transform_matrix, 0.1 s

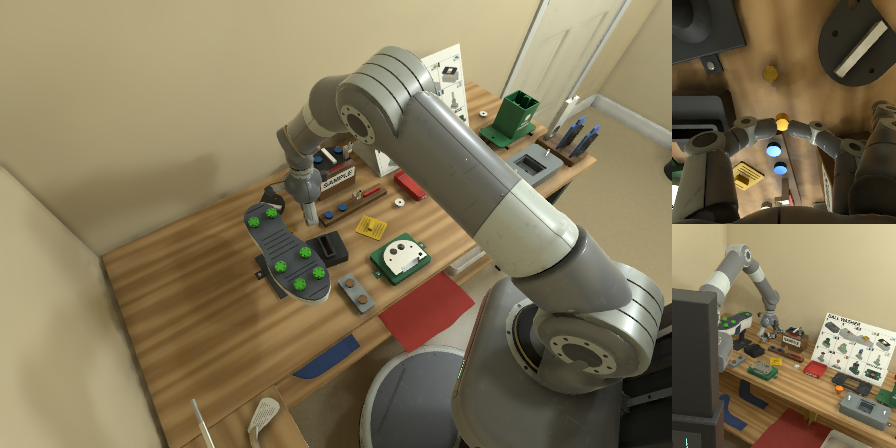R 655 -209 46, 1 0 -100, 74 -67 1, 12, tips 0 -21 158, 30 115 164, 0 15 160, -30 115 165. Base. Camera 271 315 875, 28 -52 -81, -88 -48 0
matrix: 0.671 0.741 0.006 0.655 0.741 -0.671 -0.005 -0.209 0.000 0.007 -1.000 0.046; gripper: 0.012; thumb: 0.000 -0.021 0.158; index: 0.030 0.115 0.164; middle: 0.000 0.015 0.160; ring: -0.030 0.115 0.165
base: 0.000 0.000 0.000

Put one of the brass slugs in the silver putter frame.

matrix: 0.670 0.742 0.003 0.654 0.742 -0.670 -0.004 -0.208 -0.001 0.005 -1.000 0.096; gripper: 0.000; thumb: 0.000 -0.015 0.155; index: 0.030 0.107 0.169; middle: 0.000 0.007 0.156; ring: -0.030 0.107 0.170
